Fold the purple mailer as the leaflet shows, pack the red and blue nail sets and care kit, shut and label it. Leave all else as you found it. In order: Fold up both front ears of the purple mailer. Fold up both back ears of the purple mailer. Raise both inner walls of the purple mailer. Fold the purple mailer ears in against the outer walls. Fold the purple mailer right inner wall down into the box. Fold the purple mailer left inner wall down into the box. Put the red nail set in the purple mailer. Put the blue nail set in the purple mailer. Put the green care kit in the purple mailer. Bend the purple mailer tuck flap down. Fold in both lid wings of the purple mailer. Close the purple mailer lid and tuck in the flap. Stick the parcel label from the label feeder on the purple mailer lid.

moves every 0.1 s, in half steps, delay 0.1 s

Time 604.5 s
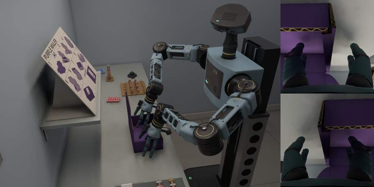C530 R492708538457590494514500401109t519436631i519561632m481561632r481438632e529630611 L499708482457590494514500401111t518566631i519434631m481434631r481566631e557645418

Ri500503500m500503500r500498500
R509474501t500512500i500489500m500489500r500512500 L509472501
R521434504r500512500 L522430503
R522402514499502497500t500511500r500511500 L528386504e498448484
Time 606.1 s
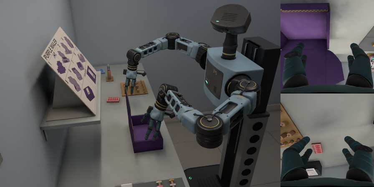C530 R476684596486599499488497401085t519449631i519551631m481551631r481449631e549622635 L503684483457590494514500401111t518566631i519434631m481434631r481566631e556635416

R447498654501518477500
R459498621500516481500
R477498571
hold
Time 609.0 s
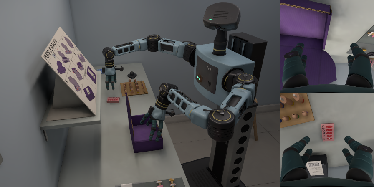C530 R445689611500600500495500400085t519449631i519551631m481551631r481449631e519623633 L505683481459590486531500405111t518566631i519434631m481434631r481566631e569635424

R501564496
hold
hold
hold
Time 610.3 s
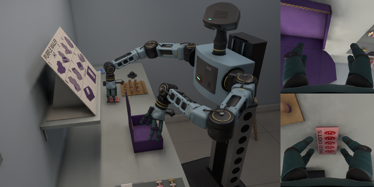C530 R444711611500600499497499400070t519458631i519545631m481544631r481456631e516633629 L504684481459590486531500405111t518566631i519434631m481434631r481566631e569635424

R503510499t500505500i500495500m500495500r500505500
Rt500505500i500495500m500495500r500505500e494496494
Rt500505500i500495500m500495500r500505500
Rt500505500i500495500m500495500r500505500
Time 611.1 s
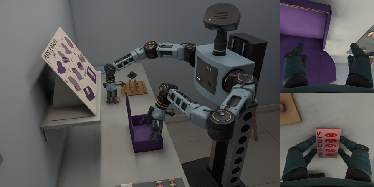C530 R444714611500600500497500400053t519467631i519536631m481536631r481464631e515633628 L505683481459590486531500405111t518566631i519434631m481434631r481566631e569635424

Ri500501500m500501500r500505500
hold
Rt500503500i500495500m500495500
R503484499500500500500t500508499i500488499m500488498r500511498 L513498480
R503454499t500512498i500481497m500481497r500518497 L532494447
R505422496500504500500 L552490417
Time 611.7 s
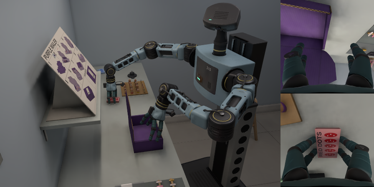C530 R444713611500600500497500400052t519467631i519535631m481535631r481466631e515633628 L505683481459590486531500405111t518566631i519434631m481434631r481566631e569635424

R513402492500510500500 L565488399
R537400476500520500500 L566488395
R572410452500532500500 L564490394e630480458
R604424429500540500500 L563490396e631478471
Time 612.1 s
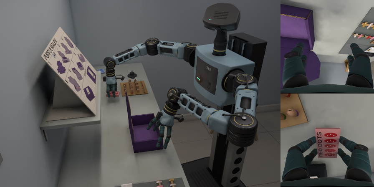C530 R446699609500600500492500400050t519468631i519534631m481534631r481467631e518628633 L514682466458590487531500405111t518566631i519434631m481434631r481566631e587634415

R622436412500542500500 L564488394e633474482
R625444403499544497500 L566488395
R624452394499546497500 L568488396
R619460387499548497500 L568490399
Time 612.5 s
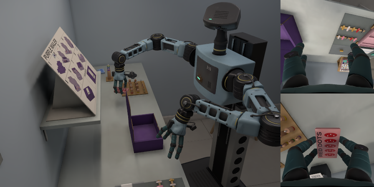C530 R464688596499600500469500405050t519468631i519534631m481534631r481467631e526624641 L525680448458590487531500405111t518566631i519434631m481434631r481566631e610629411

R615472379499548497500e483484482 L572490401
R610484371498550499500e468480465 L577490404
R603494364498548499500 L582488408
R592500359497548498500 L586488413
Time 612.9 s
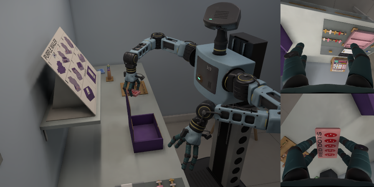C530 R483682576499600501443500418050t519468631i519534631m481534631r481467631e524621640 L537678430458590487531500405111t518566631i519434631m481434631r481566631e633626415

R580504352497548498500 L590488420
R567510346497550498500e430484380 L598488430e598490569
R558518342497548498500e433488361 L606488443e597494582
R548522338497548498500e445496350 L613490459e592498589
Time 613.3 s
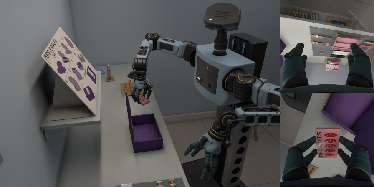C530 R497682551499600501422500437050t519468631i519534631m481534631r481467631e514619625 L552676416458590487531500405111t518566631i519434631m481434631r481566631e651623425

R539524337497546498500e458504341 L618490472e587498602
R526524336497544501500 L600492486e566500589
R514522332497540501500 L563494495
R502530346497540501500
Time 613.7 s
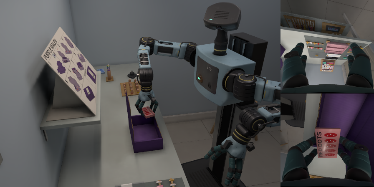C530 R503686524500600501408501460050t519468631i519534631m481534631r481467631e505618599 L571675410458590486531500405111t518566631i519434631m481434631r481566631e666623441

R493546371497538501500
R489566411497532501500
R488582452
R490590482e508544469
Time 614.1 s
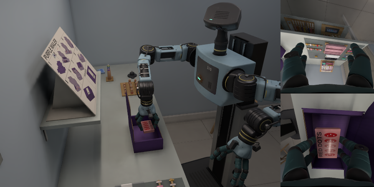C530 R502693501500600502402501481050t519468631i519534631m481534631r481467631e507624575 L574675409459590486531500405111t518566631i519434631m481434631r481566631e668623444

R493590496496502502500
R498580499 L501498503
R500562500
R501540503
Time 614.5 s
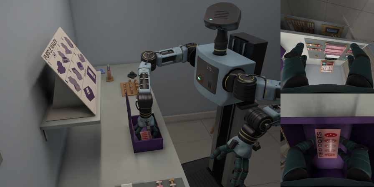C530 R501708498500600501401500485050t519468631i519534631m481534631r481467631e508631571 L574675410459590486531500405111t518566631i519434631m481434631r481566631e668623444

hold
hold
R502500501
R502500501
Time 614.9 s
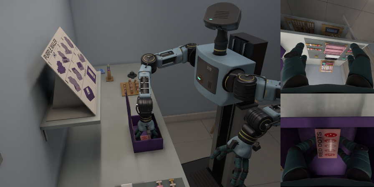C530 R500713499500600500401500485050t519468631i519534631m481534631r481467631e508634571 L574675410459590486531500405111t518566631i519434631m481434631r481566631e668623444

hold
Rt500507499i500488498m500488498r500512498
Rt500503500i500496500m500496500r500504500
R502496501t500499500i500501500m500501500r500499500
R502488501t500497500i500503500m500503500r500497500
R503474502t500495500i500505500m500505500r500495500
R505450503t500482500i500517500m500517500r500483500
R505426503t500483500i500515500r500483500
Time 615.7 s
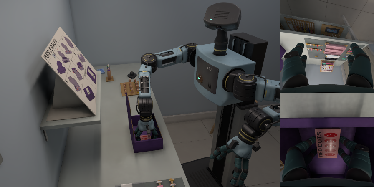C530 R501711498500600500401500485056t519465631i519537631m481537631r481465631e508633571 L574675410459590486531500405111t518566631i519434631m481434631r481566631e668623444

R507404504t500488500i500511500m500511500r500487500e497448512
R510392511e495442518
R512408551501502498500i500501500e489444553
R509434596501504498500
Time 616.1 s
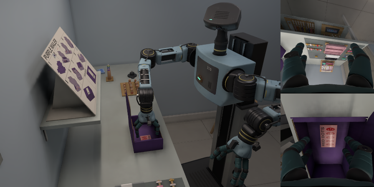C530 R502697499499600500401499485085t519449631i519551631m481551631r481449631e507625574 L574675410459590486531500405111t518566631i519434631m481434631r481566631e668623444

R505460635501506498500
R504472655500506500500
R504478662501508498500e512482654
R504478662501508498500e528484654
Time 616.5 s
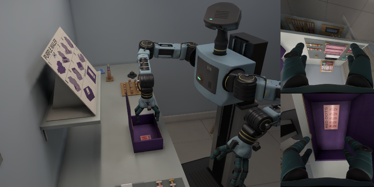C530 R503688517499600499401499487086t519449631i519551631m481551631r481449631e505619593 L574675410459590487531500405111t518566631i519434631m481434631r481566631e668623444

R504478662503508499500
R504478662503506499500
R506478664503506499500
R506478664504506498500
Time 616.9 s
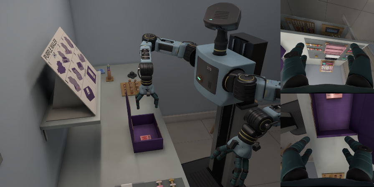C530 R503684544499600499400499492086t519449631i519551631m481551631r481449631e511617620 L574675410459590487531500405111t518566631i519434631m481434631r481566631e668623444

R506478664504508498500
R506478664504508498500
R504478662501508498500
R507478662501506498500
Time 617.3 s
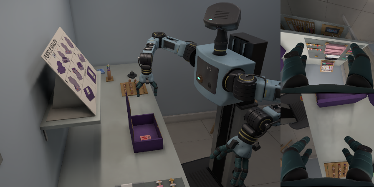C530 R504680572499600499400499496086t519449631i519551631m481551631r481449631e529622644 L574675410459590487531500405111t518566631i519434631m481434631r481566631e668623444

R507478662503506499500
R505480654503506499500
R505486610504506498500
R504494560
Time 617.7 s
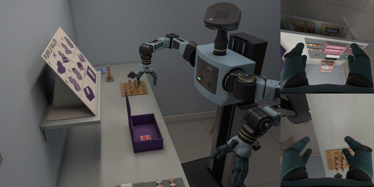C530 R504676598499600498400499499086t519449631i519551631m481551631r481449631e553629658 L574674410459590486531500405111t518566631i519434631m481434631r481566631e668623444

hold
hold
hold
hold
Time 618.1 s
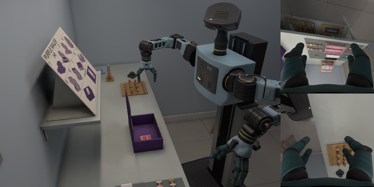C530 R505675606500600499400500501086t519449631i519551631m481551631r481449631e559631659 L574674410459590486531500405111t518566631i519434631m481434631r481566631e668623444

hold
hold
R499500502
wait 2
R500500500
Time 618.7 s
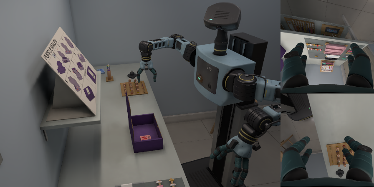C530 R505675606500600500400500501086t519449631i519551631m481551631r481449631e558631659 L574674410459590486531500405111t518566631i519434631m481434631r481566631e668623444

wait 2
B499498501
B498492503
B496484507
B493475511
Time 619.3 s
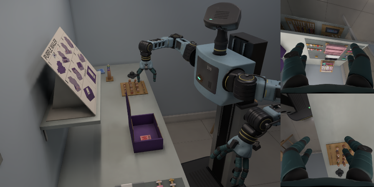C530 R504675607500600500400500500086t519449631i519551631m481551631r481449631e558631660 L575675411459590486531500405111t518566631i519434631m481434631r481566631e669623446

B491467515
B489459518
B488452521
B486446524
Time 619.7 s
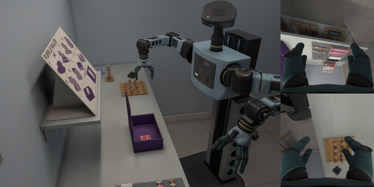C530 R500675618500600500400500495086t519449631i519551631m481551631r481449631e552631672 L580675426459590484536500407111t518566631i519434631m481434631r481566631e672623462

B485441526
B484437528
B484434530
B483432531
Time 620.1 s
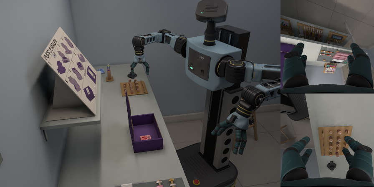C530 R492675636500600500401500487086t519449631i519551631m481551631r481449631e540631693 L587675451461590481543500410111t518566631i519434631m481434631r481566631e676623493

B483432530
B483432530
B484433530
B484435529
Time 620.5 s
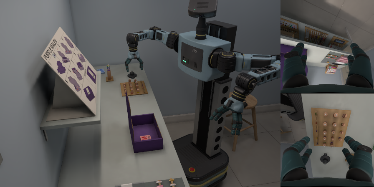C530 R482675655500600500402500478086t519449631i519551631m481551631r481449631e524631716 L593674480463590477551500414111t518566631i519434631m481434631r481566631e677623529

B484439527
B485444525
B487449523
B489456520
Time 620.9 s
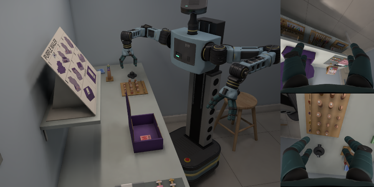C530 R472675670500600500404500471086t519449631i519551631m481551631r481449631e508631736 L595674503464590475557500418111t518566631i519434631m481434631r481566631e676623562

B491463516
B492471513
B494479510
B496488506
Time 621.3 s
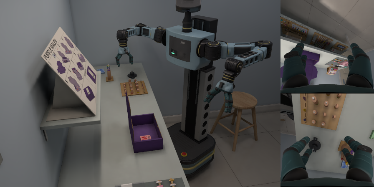C530 R463676680500600500406500466086t519449631i519551631m481551631r481449631e497631747 L596674520466590473562499421111t518566631i519434631m481434631r481566631e673623583

hold
hold
hold
hold
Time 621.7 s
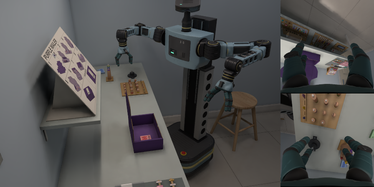C530 R463675681500600500406500465086t519449631i519551631m481551631r481449631e495631749 L597675522466590473562500422111t518566631i519434631m481434631r481566631e673623587

hold
R464486536
R429474568
R401472593
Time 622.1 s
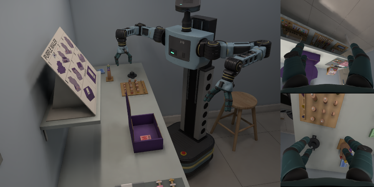C530 R460674684500600500406500466086t519449631i519551631m481551631r481449631e495631749 L597674522466590473562500422111t518566631i519434631m481434631r481566631e673623587

R393478602
R390486607
R391494608e493500496
R392508607e485500490
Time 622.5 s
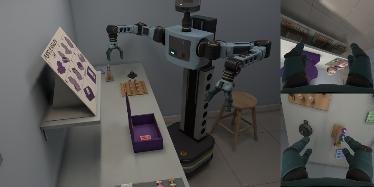C530 R442671701501600499406501466086t519449631i519551631m481551631r481449631e497631751 L597674522466590473562500422111t518566631i519434631m481434631r481566631e673623587

R394524605
R397544603
R401562598
R409580589
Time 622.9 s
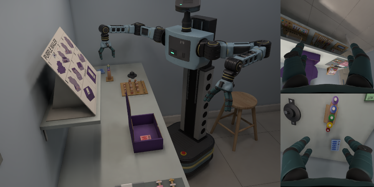C530 R424675718501600499406501466086t519449631i519551631m481551631r481449631e494630749 L597674522466590473562500422111t518566631i519434631m481434631r481566631e673623587

R419594581
R432602568
R445600555
R460578539
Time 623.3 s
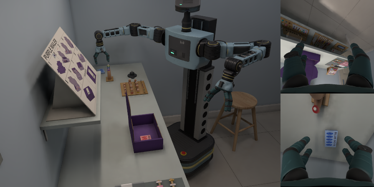C530 R411691731502600499406501466086t519449631i519551631m481551631r481449631e486629743 L597674522466590473562500422111t518566631i519434631m481434631r481566631e673623587

R475552524
R487526513
R497510505501500503500
hold
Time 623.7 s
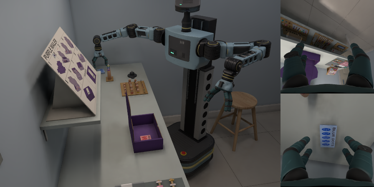C530 R406700736501600500406501466086t519449631i519551631m481551631r481449631e481629737 L596674522466590473562500422111t518566631i519434631m481434631r481566631e673623587

hold
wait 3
R501498498
R502498497
hold
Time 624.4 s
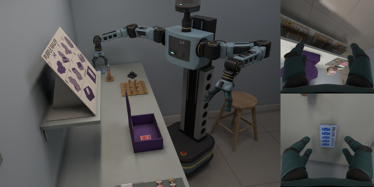C530 R406700736500600500406500466086t519449631i519551631m481551631r481449631e481629737 L597674522466590473562500422111t518566631i519434631m481434631r481566631e673623587

hold
hold
R500530500500504500500t500505500i500496500m500496500r500504500
R500556500500506500500
